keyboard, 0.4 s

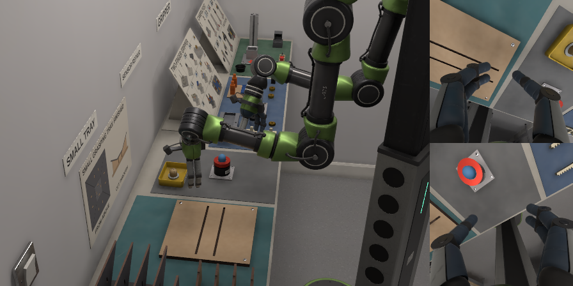R 121 1018 1682, 3 100 4, 58 -5 82, 84, tips 0 -51 146, 12 50 147, -12 50 147. L -69 1054 1480, 1 100 -7, -18 7 98, 37, tips 0 28 146, 12 -26 146, -12 -27 147. Base. Camera 1170, 0 53 85, 100 0 0

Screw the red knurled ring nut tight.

esc
